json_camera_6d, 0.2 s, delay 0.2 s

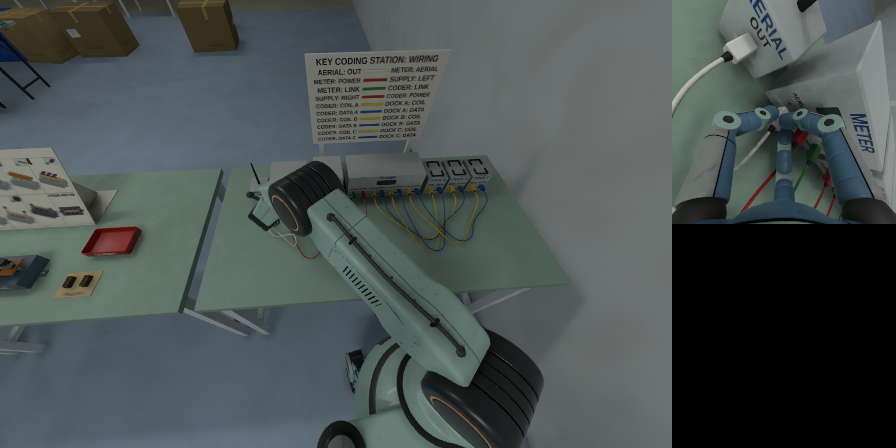R -234 -100 927, -6 -30 95, 85 -52 -11, 6, tips 0 -15 145, 2 1 139, -13 8 144. Base. Head -11 56. Camera 767, 0 -55 -83
{"arm": {"position": [-0.234, -0.100, 0.927], "rotation": [-0.531, -0.799, -0.282, 0.845, -0.523, -0.109], "gripper": 0.006, "thumb": [0.000, -0.015, 0.145], "index": [0.002, 0.001, 0.139], "middle": [-0.013, 0.008, 0.144]}, "base": [0.000, 0.000, 0.000], "head": [-0.196, 0.983]}

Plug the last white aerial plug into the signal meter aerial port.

{"arm": {"position": [-0.234, -0.094, 0.922], "rotation": [-0.531, -0.799, -0.282, 0.845, -0.523, -0.110], "gripper": 0.000, "thumb": [0.000, -0.007, 0.141], "index": [0.004, 0.002, 0.141], "middle": [-0.005, -0.003, 0.138]}, "base": [0.000, 0.000, 0.000], "head": [-0.196, 0.983]}
